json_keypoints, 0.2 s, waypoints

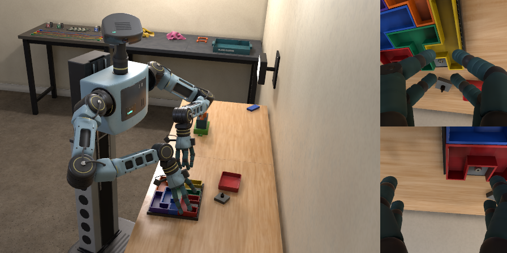R 469 -184 89, 50 6 -87, -28 96 -9, 112, tips 19 -66 131, 19 66 131, -19 66 131, -19 -66 131. L 369 7 111, 21 -18 -96, -6 98 -20, 19, tips 19 18 131, 19 -17 131, -19 -17 131, -19 18 131. Base. Camera 962 -1339 1034, -36 82 -45, 91 42 5
{"right": {"points": [409.9, -191.4, 192.5, 487.7, -246.7, 94.3, 451.0, -120.7, 82.7], "thumb": [18.8, -66.0, 131.0], "index": [18.6, 65.9, 130.9], "middle": [-18.6, 65.9, 131.1], "ring": [-18.6, -65.9, 130.9]}, "left": {"points": [343.5, 29.1, 225.6, 367.9, 26.3, 106.6, 370.1, -12.2, 114.4], "thumb": [18.9, 18.0, 131.1], "index": [18.6, -17.5, 131.1], "middle": [-18.6, -17.4, 130.9], "ring": [-18.6, 17.5, 131.1]}, "base": [0.0, 0.0, 0.000]}

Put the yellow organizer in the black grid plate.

{"right": {"points": [410.0, -191.4, 192.6, 487.7, -246.5, 94.3, 451.0, -120.6, 82.9], "thumb": [18.8, -65.9, 131.0], "index": [18.6, 66.5, 131.1], "middle": [-18.6, 65.8, 131.2], "ring": [-18.6, -65.3, 131.1]}, "left": {"points": [320.2, 13.4, 266.5, 363.2, 27.7, 145.6, 341.0, -62.9, 164.4], "thumb": [18.9, 51.2, 131.2], "index": [18.6, -51.1, 131.1], "middle": [-18.6, -51.5, 131.0], "ring": [-18.6, 51.0, 131.2]}, "base": [-0.1, -0.1, 0.000]}
